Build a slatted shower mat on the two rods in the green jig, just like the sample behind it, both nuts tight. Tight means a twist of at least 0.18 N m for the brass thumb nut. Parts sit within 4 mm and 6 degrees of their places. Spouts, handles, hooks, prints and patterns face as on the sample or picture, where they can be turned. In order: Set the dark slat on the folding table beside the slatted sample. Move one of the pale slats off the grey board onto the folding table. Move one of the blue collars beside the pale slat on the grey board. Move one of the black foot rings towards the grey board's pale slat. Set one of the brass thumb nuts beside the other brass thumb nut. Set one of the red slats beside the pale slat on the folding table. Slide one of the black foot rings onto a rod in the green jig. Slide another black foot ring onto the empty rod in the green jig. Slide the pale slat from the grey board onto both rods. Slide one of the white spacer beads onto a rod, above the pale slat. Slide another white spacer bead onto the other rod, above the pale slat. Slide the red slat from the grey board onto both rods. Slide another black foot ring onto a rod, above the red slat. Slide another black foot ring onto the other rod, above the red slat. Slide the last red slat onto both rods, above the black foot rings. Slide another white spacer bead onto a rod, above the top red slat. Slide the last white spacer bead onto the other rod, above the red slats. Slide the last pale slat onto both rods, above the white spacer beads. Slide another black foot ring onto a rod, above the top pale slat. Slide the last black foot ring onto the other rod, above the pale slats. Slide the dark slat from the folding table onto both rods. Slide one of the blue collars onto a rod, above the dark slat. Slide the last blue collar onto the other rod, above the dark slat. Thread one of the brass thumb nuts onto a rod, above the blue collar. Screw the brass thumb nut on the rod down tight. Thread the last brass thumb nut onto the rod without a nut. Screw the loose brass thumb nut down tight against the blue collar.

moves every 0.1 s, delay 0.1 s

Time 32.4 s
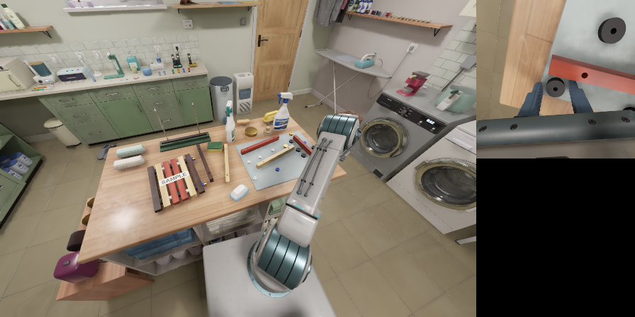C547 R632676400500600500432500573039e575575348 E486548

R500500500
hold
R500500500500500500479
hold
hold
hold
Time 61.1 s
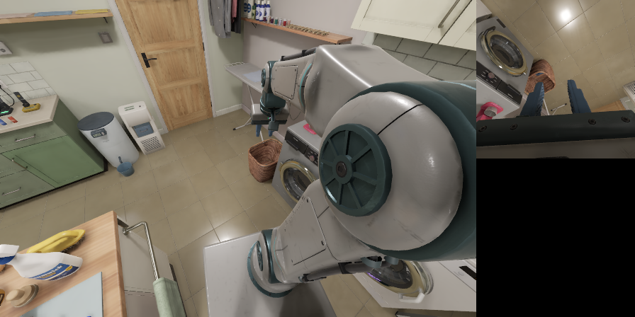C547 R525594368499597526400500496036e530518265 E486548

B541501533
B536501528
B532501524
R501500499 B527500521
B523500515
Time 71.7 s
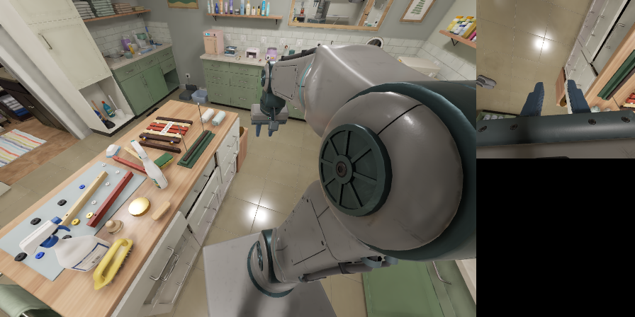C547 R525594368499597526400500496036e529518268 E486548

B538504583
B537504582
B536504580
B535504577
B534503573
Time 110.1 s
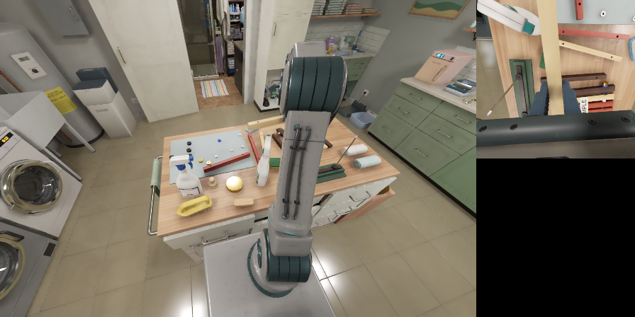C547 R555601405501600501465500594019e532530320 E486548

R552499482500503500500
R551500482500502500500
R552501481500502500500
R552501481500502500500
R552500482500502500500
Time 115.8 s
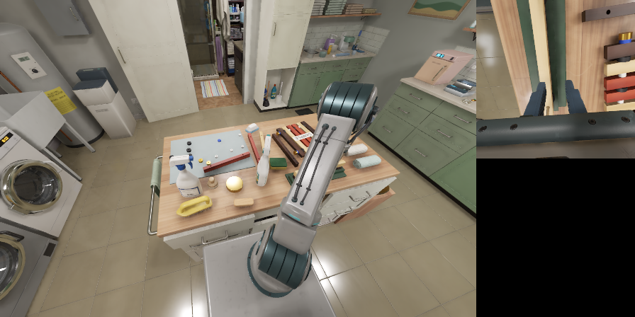C547 R614646390504600503470499595029e559545333 E486548

R479474545505492493500
R471481544504492493500
R464487542504493494500
R460492539504494495500
R456496536504494495500
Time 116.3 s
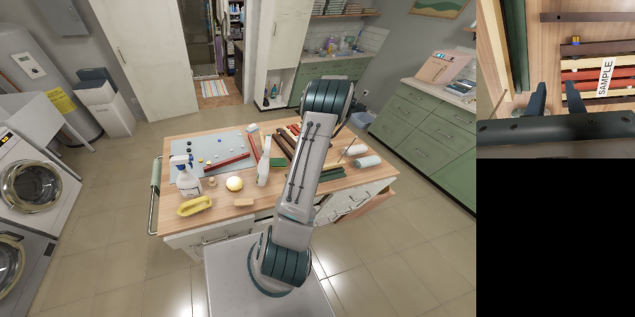C547 R602633414514598511457496590029e549545338 E486548

R454499534504493494500
R453502532504493494500
R453505530504493494500
R453509529504493494500
R452512528504493494500
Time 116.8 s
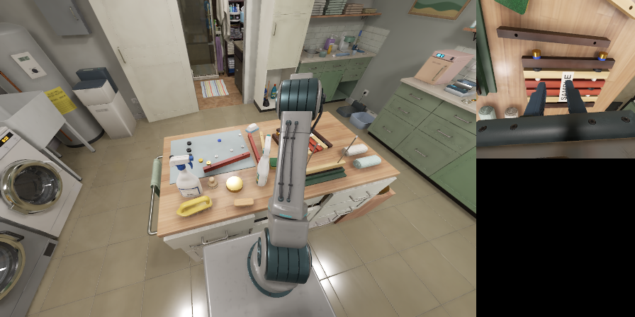C547 R578633432522595520446495584029e535547343 E486548

R451513526505493495500
R451515524504493495500
R452517523504494495500
R451520522504494495500
R451521520504494495500
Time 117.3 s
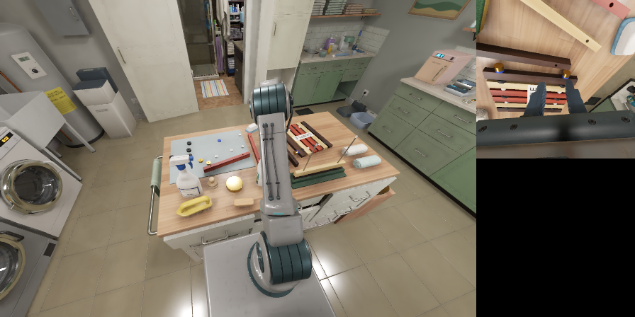C547 R552640446529591530436495576029e519554348 E486548

R452521519504493494500
R452522519504493494500
R452522520504493495500
R452523520504494495500
R453522519504494495500
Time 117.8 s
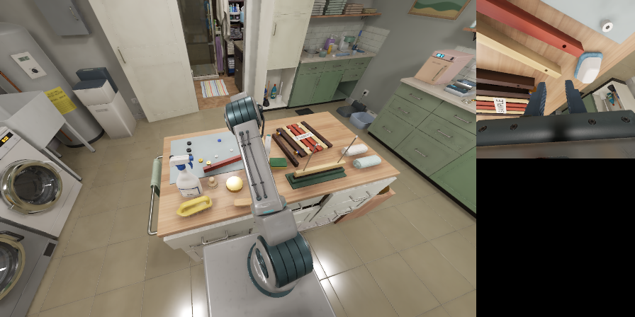C547 R526652456533585540426497567029e502566353 E486548

R454521518503494495500
R462517515503494495500
R474512510503496497500
R485507506502498499500
hold
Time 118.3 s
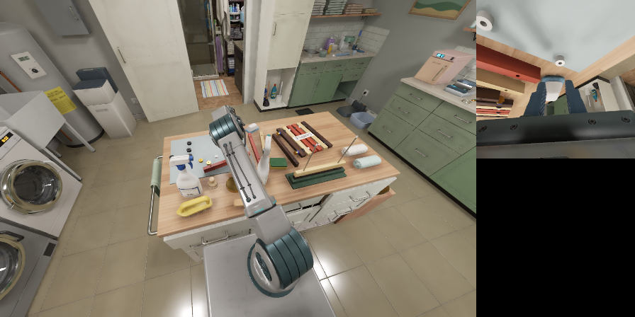C547 R505661465536580548420500560029e490582356 E486548

R499501501
R500499500
hold
R501504501
R502512503
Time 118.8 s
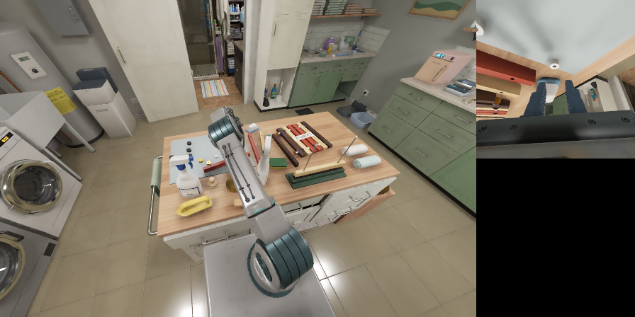C547 R503662466536580549420500559029e489583356 E486548

R503519504
R504522504
R503520503
R503517503
R502511502
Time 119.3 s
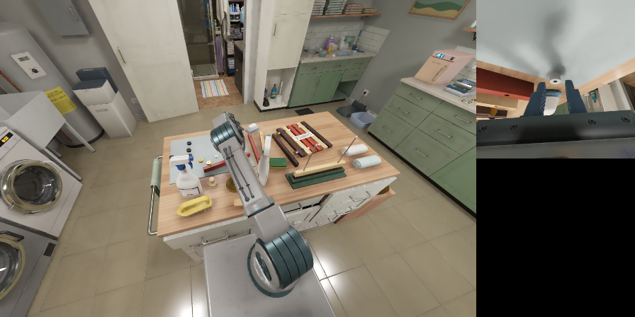C547 R504672468536580549420500559029e490590359 E486548

R501505501
hold
hold
R500500500500500500480
hold
hold
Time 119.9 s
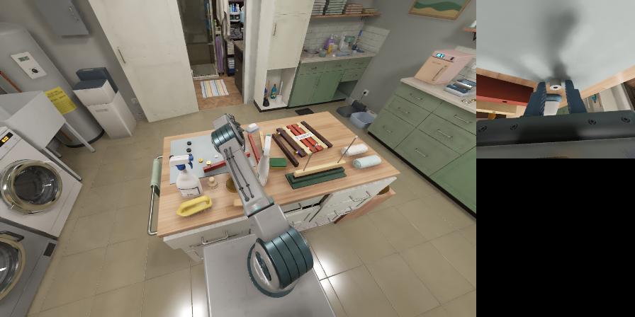C547 R504674468536580549420500559027e490592359 E486548

hold
R500494500
R500482500500499500500
R505471496498496501500
R515466490493493503500
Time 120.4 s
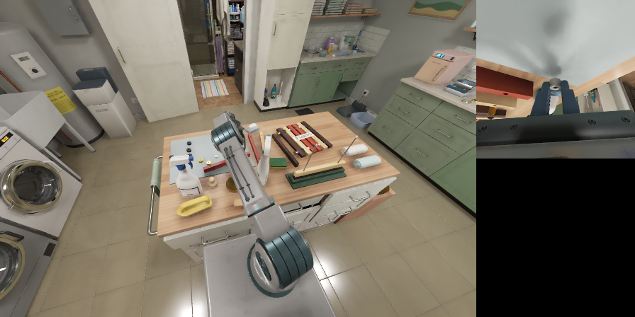C547 R505669468535580549419500558016e491590359 E486548

R527468484489492506500
R536473480487493508500
R539477476486493508500
R539479475485493508500
R541478475487492507500e549475494
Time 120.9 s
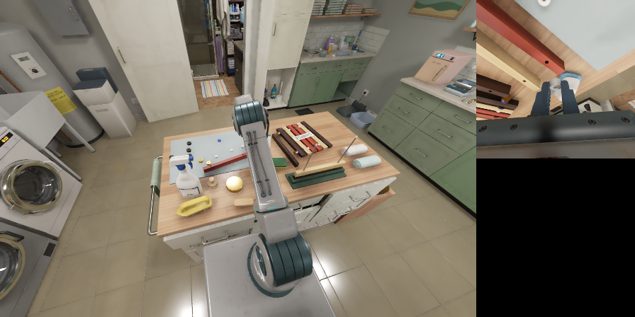C547 R521655458520592535412501547016e509569357 E486548

R544477476492492504500e543474489
R545476476496492502500
R544476476498492500500
R545476478499492500500
R546477478499492500500
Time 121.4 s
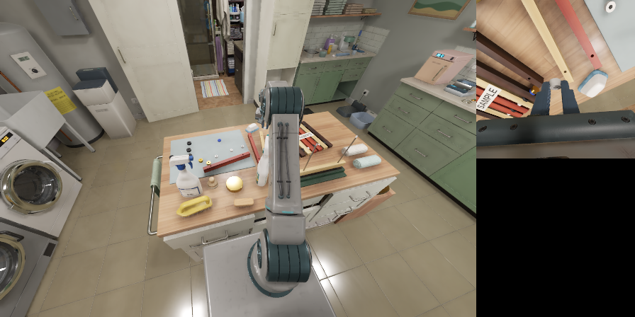C547 R544642445511596527405501533016e530554350 E486548

R546477478500492500500
R545476477500492499500
R544475477500491499500
R545476478500491500500
R545477478499492500500
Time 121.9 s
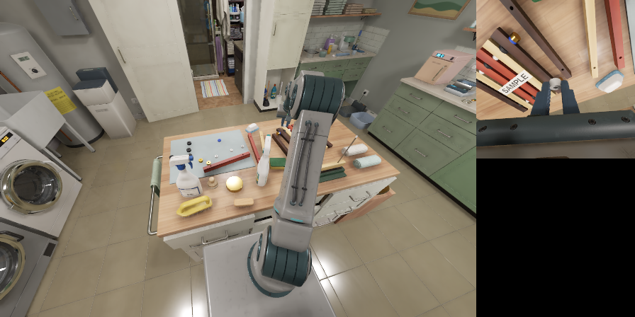C547 R566631434508596528402502519016e544544338 E486548

R545477477499492500500
R544476478500492500500
R545476478500492500500
R545476478500492499500
R545476477500492499500
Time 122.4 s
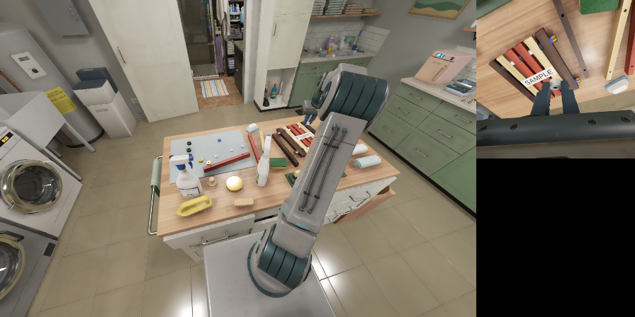C547 R592617421503596528400503502016e556539327 E486548

R545476477501492500500
R545477476504492500500
R542481476508492500500
R538483476513492500500
R533488475517493500500
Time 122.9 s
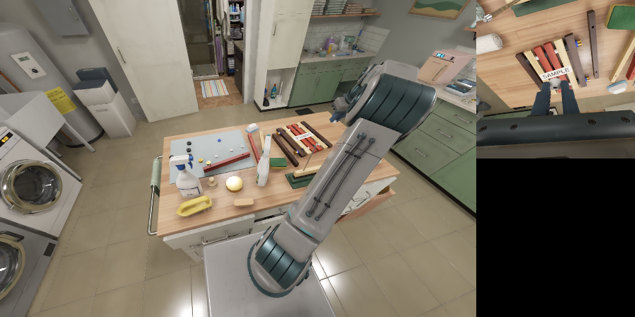C547 R615606408499593536401504488016e566537317 E486548

R530492472518493501500
R527497469515493501500
R526502466511493501500
R520508471506494500500
R512514482503496500500
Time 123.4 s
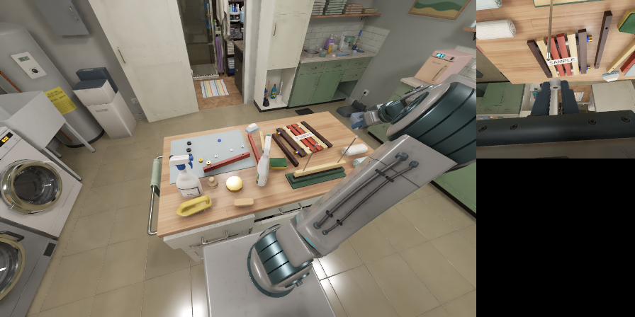C547 R630604392492581558403507477016e575533299 E486548

R505513493500498500500
R501507498
hold
hold
hold
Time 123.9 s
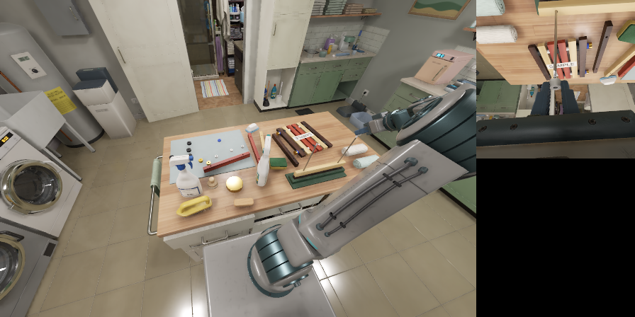C547 R632608389491580559404508474016e578535296 E486548

R500501500
R500503501
R500505501
R500505501
R500505500
R499505499
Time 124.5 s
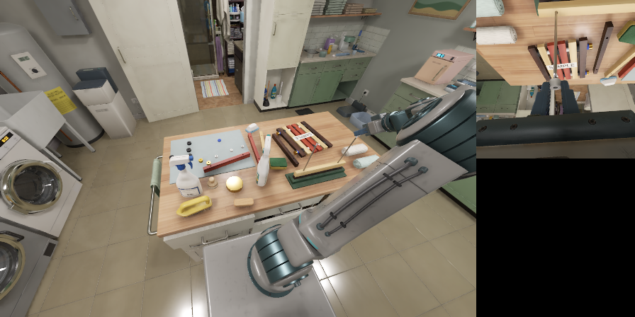C547 R632610389490581558404508474016e578535297 E486548

R499505500
R500505500
R499506500
R499506500
R499504500
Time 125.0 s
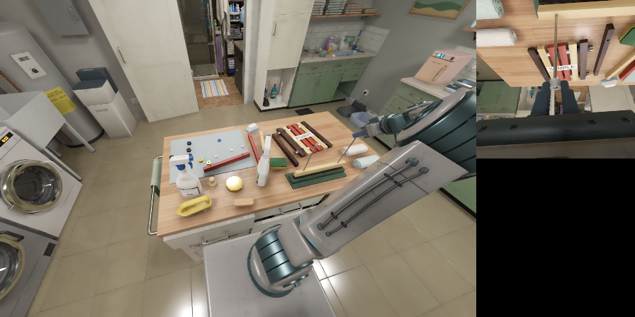C547 R632612389491581559404508474016e579536297 E486548

hold
hold
hold
R500510500500500502500
R500521500499500505500
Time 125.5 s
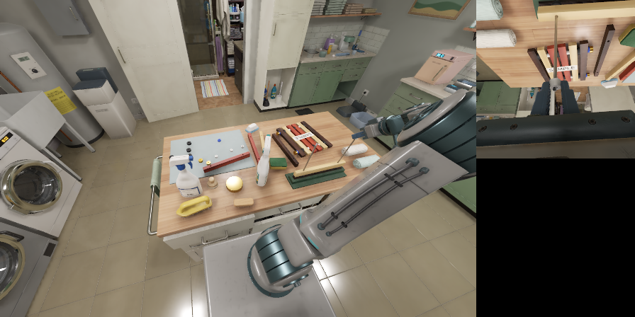C547 R632614389491580559404508474016e579536297 E486548

R500531500499500505500
R500536500499500504500
R500540500
R500543500
R500545500
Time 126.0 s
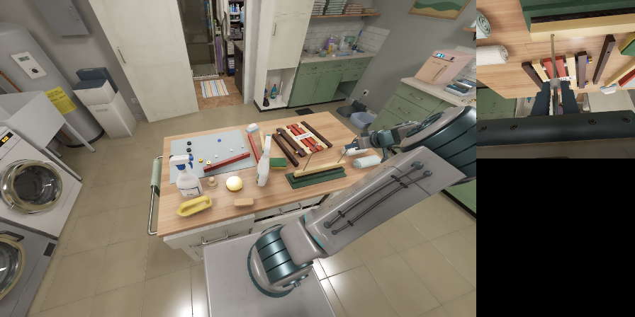C547 R633632389485580557403501474016e587542299 E486548

R499544500
R500540500
R500535500
R500525500
R500515500
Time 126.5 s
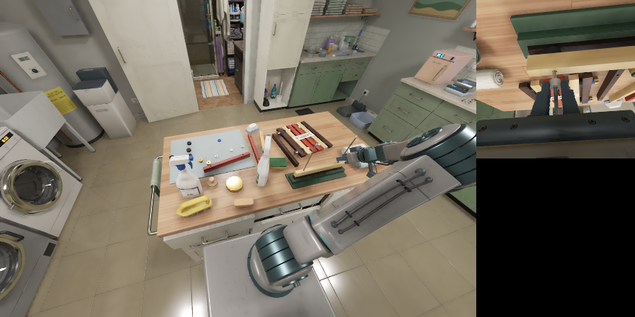C547 R632653389485581557403501474016e596552301 E486548

R500507500
hold
hold
R499500499500500500513
hold
R500500500
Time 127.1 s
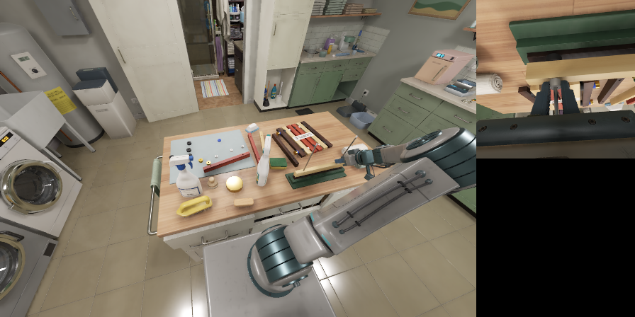C547 R632656389485580558403501474020e598554302 E486548

hold
R501497495
R503492484
R500480478498501499500
R492466479494504499500
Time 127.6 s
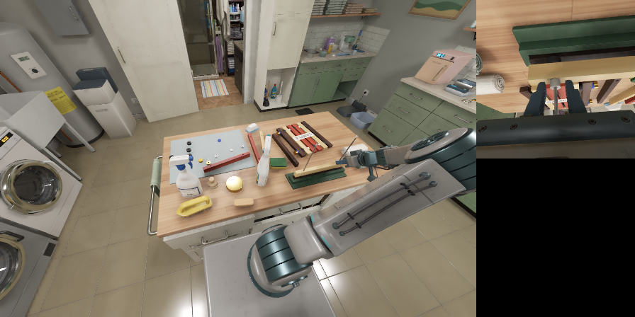C547 R633654385485581557403501474029e598553299 E486548

R485457484489506498500
R482455487484507497500
R482455489482507496500
R481454490482507497500
R476453492485508498500
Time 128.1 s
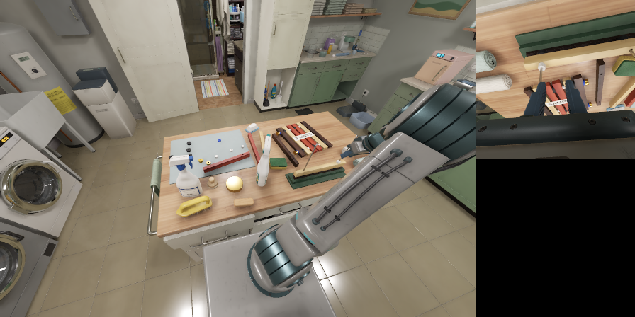C547 R625631377495592538401501485029e576535301 E486548

R471454497491509499500
R465458504496510500500
R459464510499510501500
R455471517499509500500
R452479521499509500500
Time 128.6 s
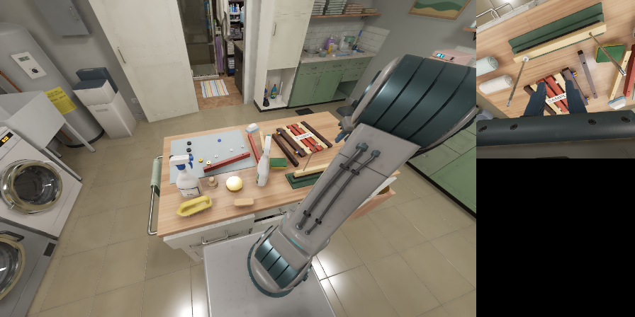C547 R607609378501596528400501503029e555525299 E486548

R451486525500508500500
R451492527500508500500
R451496528500508501500
R451498530500508501500
R452500530500507500500
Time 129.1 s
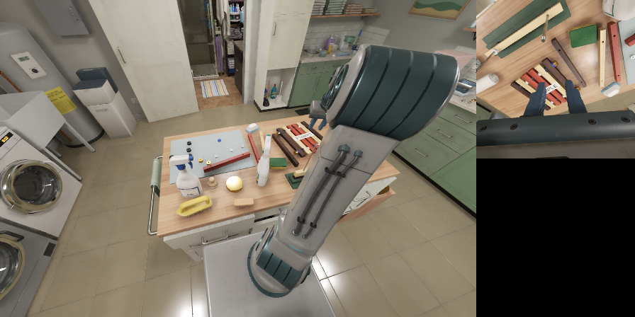C547 R581603392506596527402501518029e544522299 E486548

R452500530500507500500
R452501529501508500500
R452502529501508500500
R452504529500508500500e493507522
R452509529500508501500
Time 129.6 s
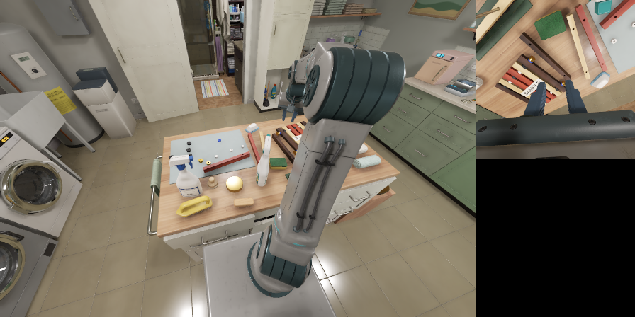C547 R556604408510596527405501531029e538524308 E486548

R454515528500509501500
R454521526500509500500
R457528524500509500500
R461534521501509500500
R465539518502509499500
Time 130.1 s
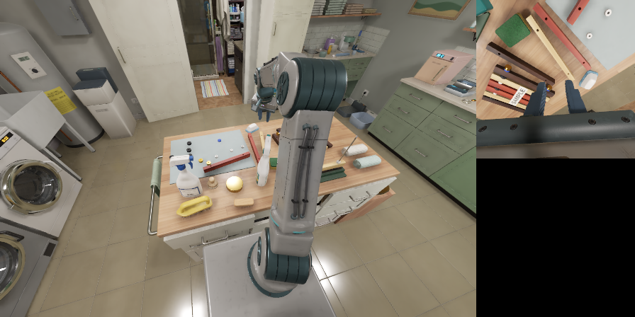C547 R534613421513596525411500545029e532531323 E486548

R468543517505508497500
R473545515508508495500
R479544513512507492500
R483544511515507490500
R483545511515507489500
